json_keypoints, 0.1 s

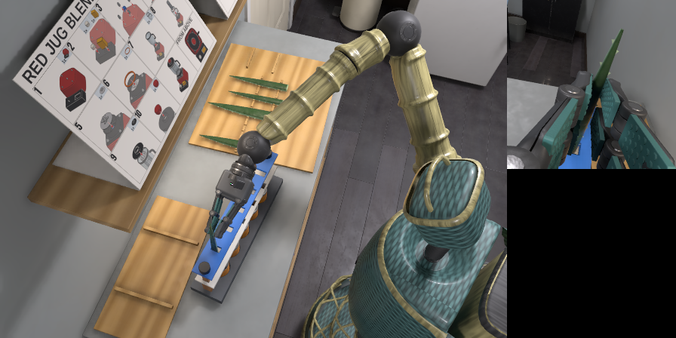R 516 275 1128, -17 93 -34, 98 18 1, 12. Base. Camera 145 605 2223, 31 -41 -86, -80 -60 0
{"arm": {"points": [536.4, 163.8, 1168.2, 500.5, 272.0, 1127.5, 531.7, 277.8, 1127.8]}, "base": [0.0, 0.0, 0.000]}

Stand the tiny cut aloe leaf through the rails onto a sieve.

{"arm": {"points": [536.6, 163.5, 1139.0, 501.1, 271.8, 1098.4, 531.4, 277.5, 1098.7]}}
